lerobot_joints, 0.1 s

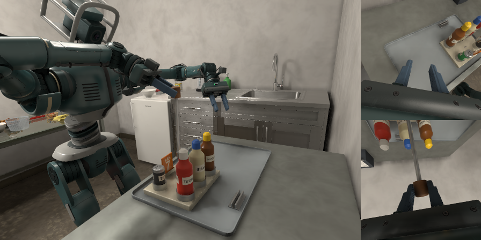R joints 111 36 -93 125 -127 72 -100, 488 -39 304, 79 27 -54, -33 95 -1, 29. L joints 82 74 -78 110 -84 53 -10, 510 271 191, 49 -46 -74, -68 -73 0, 38. Torso joints 415. Base. Camera 832 -538 390, -53 80 -27, 84 54 -6
{"right_j1.pos": 110.6, "right_j2.pos": 36.0, "right_j3.pos": -92.8, "right_j4.pos": 125.4, "right_j5.pos": -127.0, "right_j6.pos": 72.1, "right_j7.pos": -100.0, "right_grip.pos": 26, "left_j1.pos": 82.0, "left_j2.pos": 74.4, "left_j3.pos": -77.9, "left_j4.pos": 109.9, "left_j5.pos": -84.0, "left_j6.pos": 53.1, "left_j7.pos": -9.7, "left_grip.pos": 34, "t1.pos": 414.9, "forward.pos": 0.0, "left.pos": 0.0, "turn_left.pos": 0.0}

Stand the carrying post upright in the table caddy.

{"right_j1.pos": 107.3, "right_j2.pos": 35.8, "right_j3.pos": -96.8, "right_j4.pos": 127.2, "right_j5.pos": -133.7, "right_j6.pos": 71.2, "right_j7.pos": -96.1, "right_grip.pos": 0, "left_j1.pos": 81.9, "left_j2.pos": 74.5, "left_j3.pos": -77.9, "left_j4.pos": 110.0, "left_j5.pos": -84.0, "left_j6.pos": 53.0, "left_j7.pos": -9.7, "left_grip.pos": 34, "t1.pos": 415.3, "forward.pos": -0.1, "left.pos": 0.0, "turn_left.pos": 0.0}
